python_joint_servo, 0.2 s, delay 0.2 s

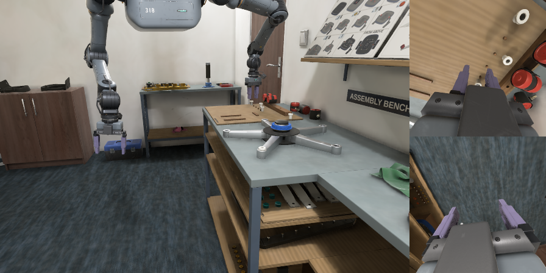R joints -42 12 -4 111 2 -68 21, 172 -295 -11, 4 -11 -99, -21 -97 10, 94. L joints -16 80 -127 87 53 -7 -86, -223 572 91, 1 0 -100, -8 100 0, 39. Torso joints 542. Base. Camera 1268 -228 363, -91 29 -30, 31 95 -3
right.servo_j([-0.730, 0.210, -0.071, 1.943, 0.029, -1.182, 0.374])
right.gripper.move(0.094)
left.servo_j([-0.273, 1.402, -2.216, 1.520, 0.922, -0.127, -1.494])
left.gripper.move(0.039)
torso.move(0.542)
base.move(0.000, 0.000, 0.000)

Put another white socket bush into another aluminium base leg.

right.servo_j([-0.730, 0.210, -0.072, 1.943, 0.030, -1.181, 0.374])
left.servo_j([-0.637, 1.103, -2.168, 0.947, 1.130, -0.151, -0.971])
